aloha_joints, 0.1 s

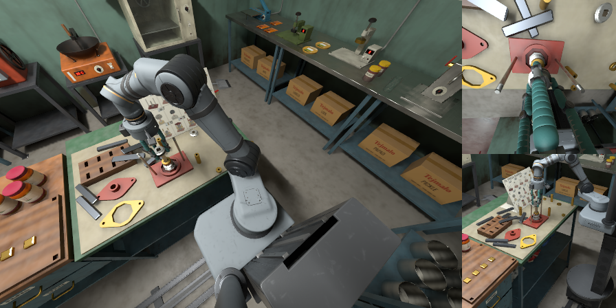R joints 21 -59 26 92 -21 74 -29, 505 176 177, 0 0 -100, 72 -69 0, 50. Torso joints 727. Base. Camera -1 130 749, 46 -31 -83, -56 -83 0
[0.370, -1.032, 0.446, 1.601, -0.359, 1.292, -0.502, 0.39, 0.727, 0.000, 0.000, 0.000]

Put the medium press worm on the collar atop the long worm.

[0.374, -1.039, 0.451, 1.611, -0.353, 1.273, -0.493, 0.33, 0.727, 0.000, 0.000, 0.000]
